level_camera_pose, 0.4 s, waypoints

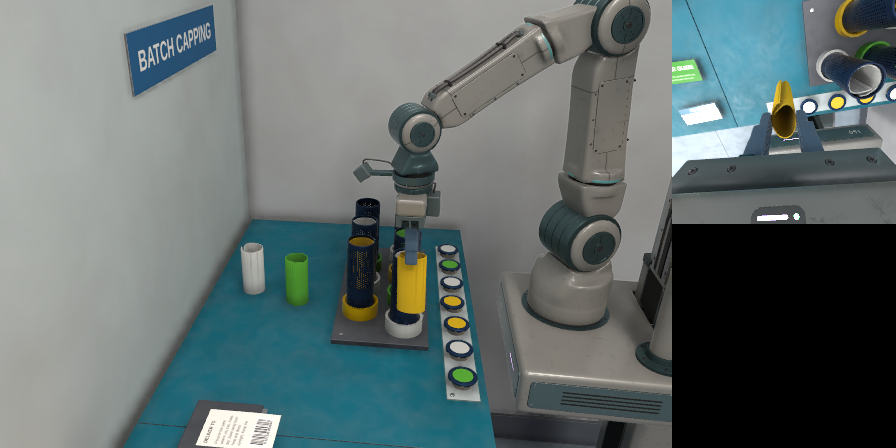R 136 495 925, 4 100 -1, 20 0 98, 29. Base. Camera 756, 0 43 90, 100 0 0
R534624481504600499520500598029 B500500500

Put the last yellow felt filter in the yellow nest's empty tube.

R535607500500600500520500598025 B501500500
